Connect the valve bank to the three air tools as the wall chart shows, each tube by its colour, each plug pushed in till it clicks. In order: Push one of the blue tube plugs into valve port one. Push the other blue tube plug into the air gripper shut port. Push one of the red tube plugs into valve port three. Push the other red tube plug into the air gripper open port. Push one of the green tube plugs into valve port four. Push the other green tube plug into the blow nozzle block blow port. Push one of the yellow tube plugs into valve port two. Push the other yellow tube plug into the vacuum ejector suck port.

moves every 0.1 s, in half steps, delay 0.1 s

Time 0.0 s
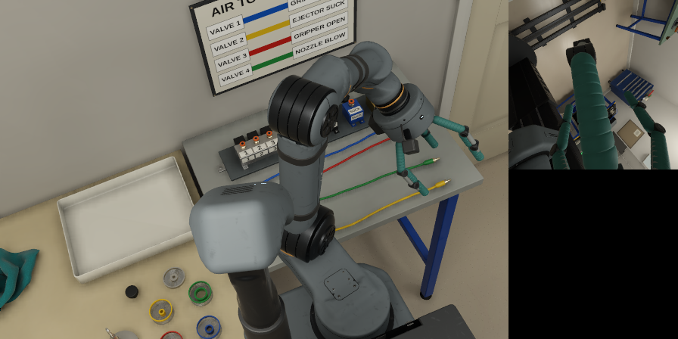C554 R560766432555581481565473571128e491679402

hold
B500496500
B500484500
B500469500
B501456500
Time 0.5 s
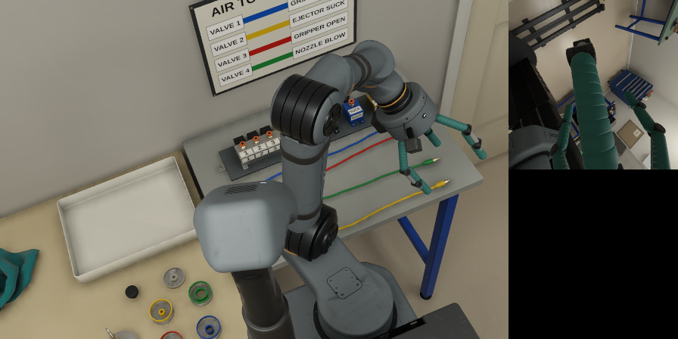C554 R565765434555581481565472571128e497679404

B501448500
B500444499
B500444499
B501450500
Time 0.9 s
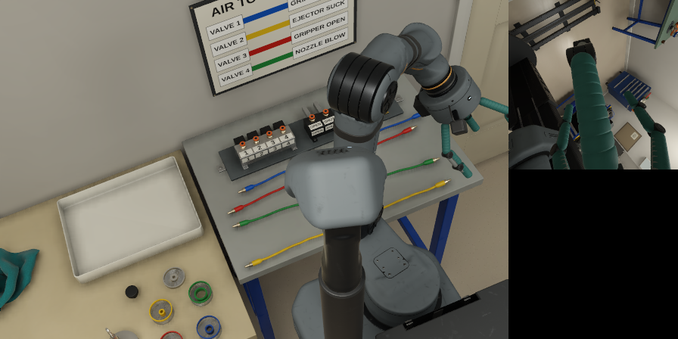C554 R589766443555581481565473571128e520679413

B501460500
B500473500
B500488500
hold
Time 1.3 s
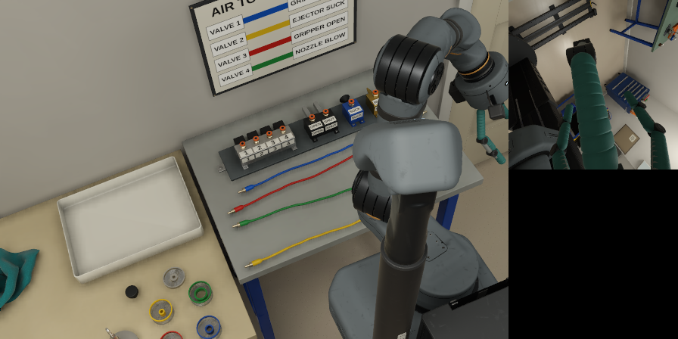C554 R602766449554582480566473571128e532679419

hold
hold
hold
hold
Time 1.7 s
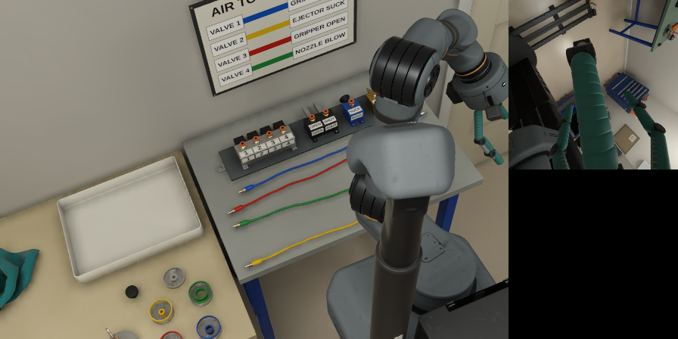C554 R600766448555581481565473571128e532679418

hold
hold
hold
hold
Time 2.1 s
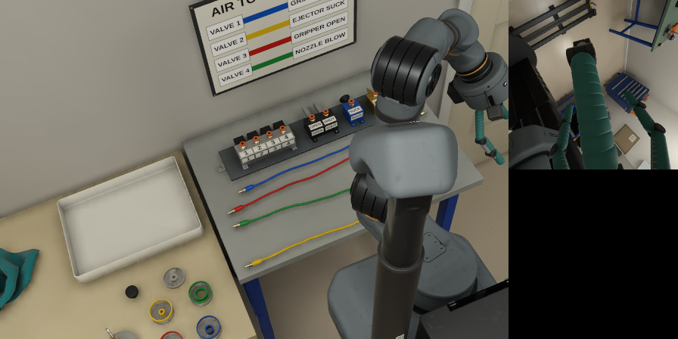C554 R601766448555581481565473571128e532679418

R489502523500500500460
R474502548501500501460
R456508566508500506460
R443514573515500510460
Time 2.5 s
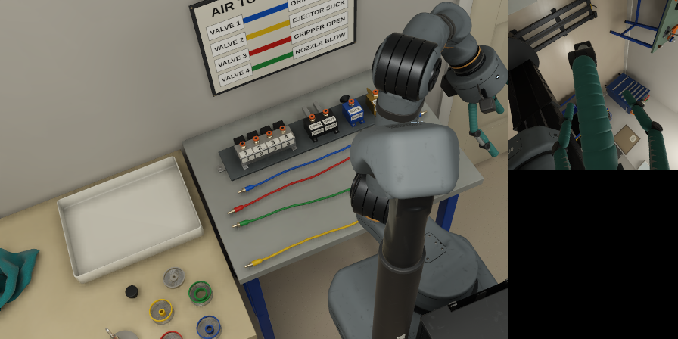C554 R597766455554582482566473570119e532680421

R433518569524500516460
R425520563530498521460
R420522556531500523460
R415528553530502524460
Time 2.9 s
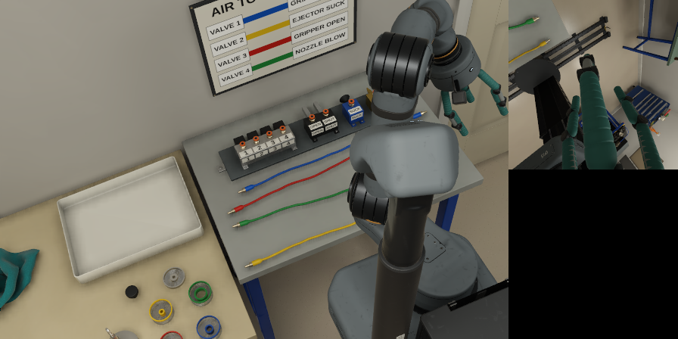C554 R582770470543590497569469565083e530680422

R409530548527502527460
R405532543525502528460
R402534538522502528467
R401536533520504528500
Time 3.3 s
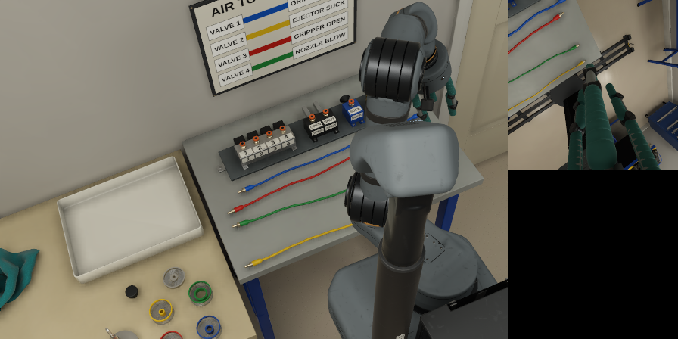C554 R559778481523596516577472557043e526680420

R399538529514504528500
R398538525510504530500
R399538521507504530500
R399540515504504530500
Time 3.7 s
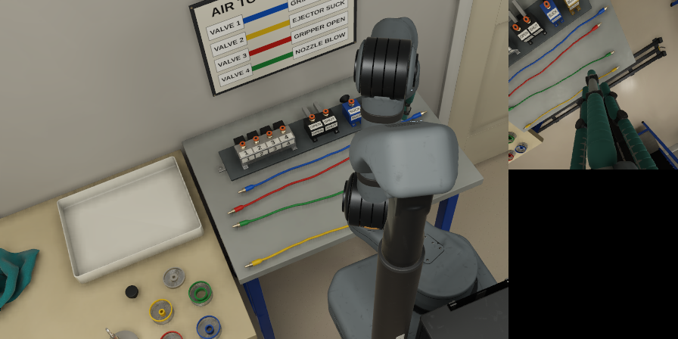C554 R540785486506597522583483553028e524680422

R400540512498504530500
R400542512494504528500
R400544509491506528500
R400544506487506530500
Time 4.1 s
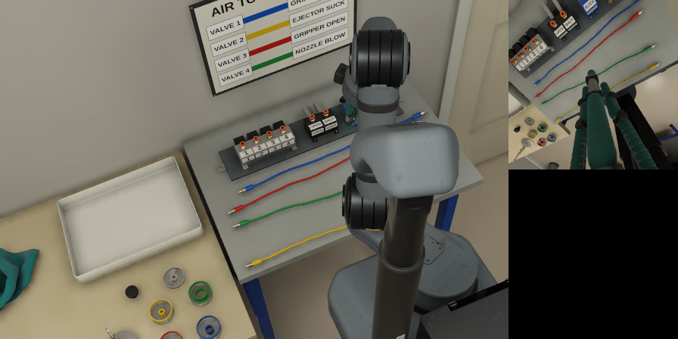C554 R518795489487597519587502549028e523683430

R401544502484504530500
R402544501481504530500
R404544499477504528500
R408546498474502525500
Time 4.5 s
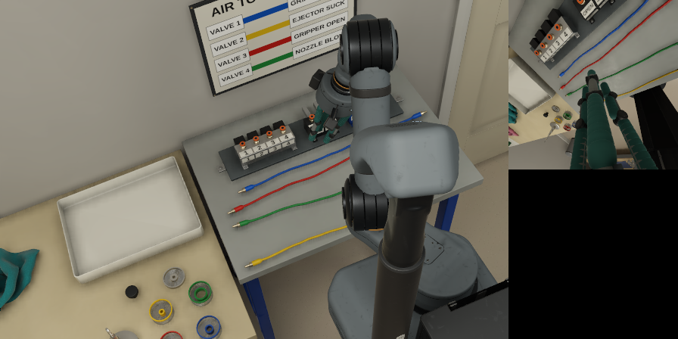C554 R496805489468594506586526544028e520690443

R414546495472502525500
R418546494472502525500
R417550492476500521500
R415554491479500515500
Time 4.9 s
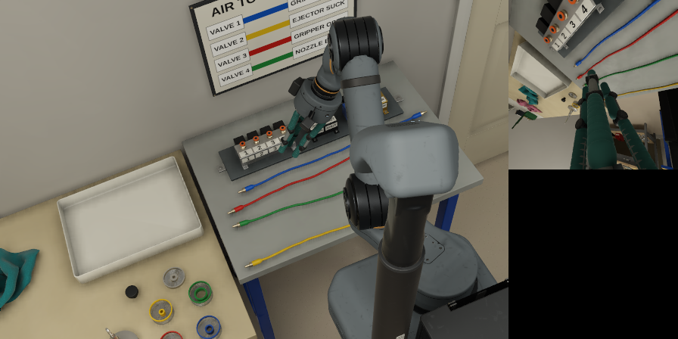C554 R477815488452587486580549535028e516703460

R419556490486502511500
R431556490494502506500
R451548490
R468538490
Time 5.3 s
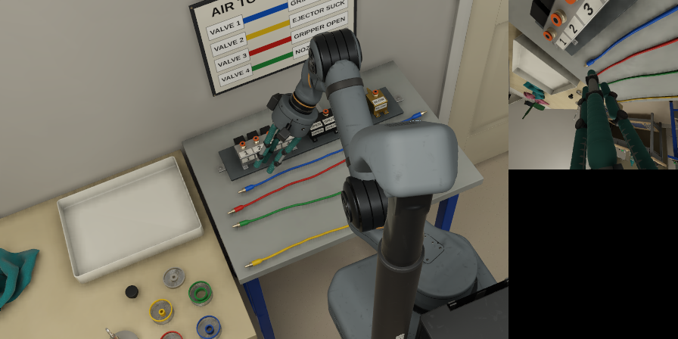C554 R460828486447582478576557530028e507718468

R486520497
R497506500
hold
hold
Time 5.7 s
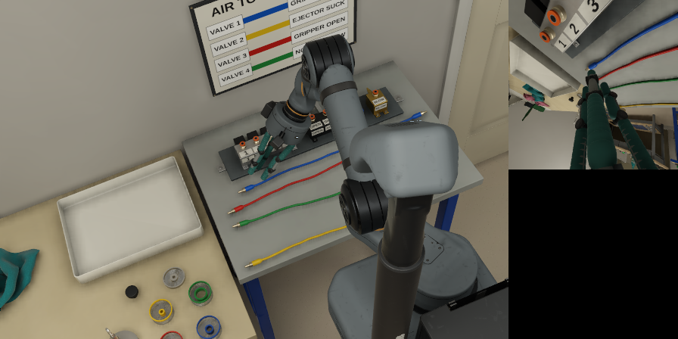C554 R457831485447582479576557530028e504722469

R487518499500498500500
R477536497
R473544496500496503500
R475540497501496501500
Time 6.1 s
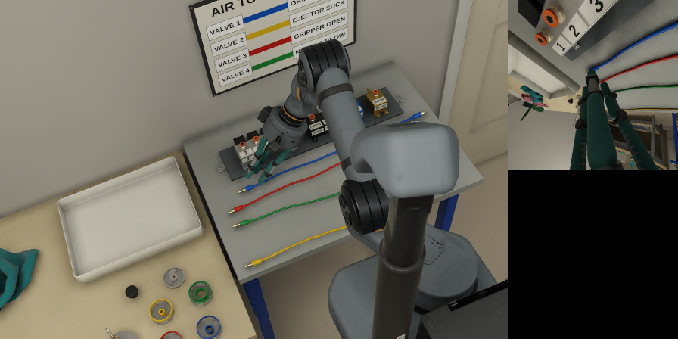C554 R453838484447582477575558532028e501728470

R479534496
R484526496
R490520496
R492514497500500500495
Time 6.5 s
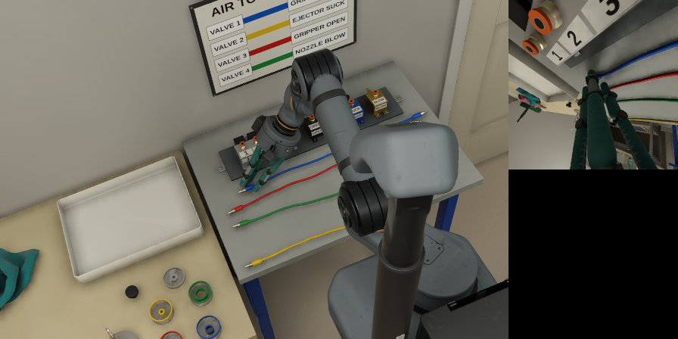C554 R449844483447582477575558532028e497733470

R493510499
R494508497
hold
hold
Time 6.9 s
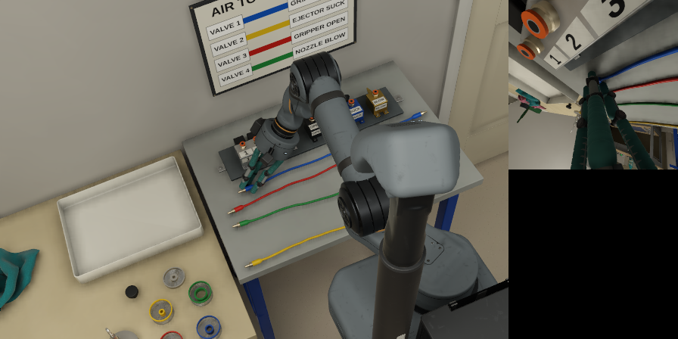C554 R449845483447582477575558532023e497735471

hold
R497504497500498500489
hold
hold
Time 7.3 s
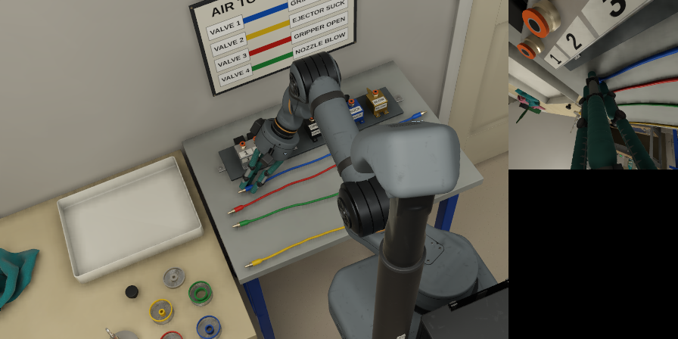C554 R448845483447582478575557533017e497735470

hold
hold
hold
R499500499499500501506
hold
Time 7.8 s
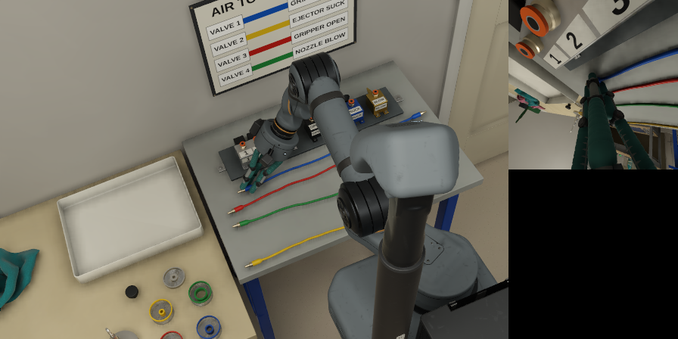C554 R448845483447582477575558533016e496735470

hold
hold
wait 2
R501474501503498494490
R501448504507494487500
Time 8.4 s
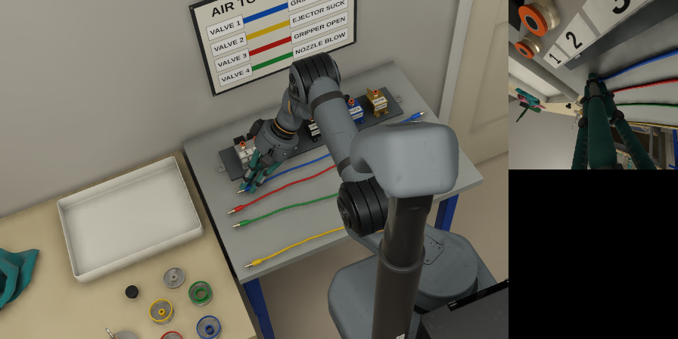C554 R448845483447582477575558533016e497735470

R499446504511486477500
R497460503513482473500
R496468507514482472500
R497470508516480470500
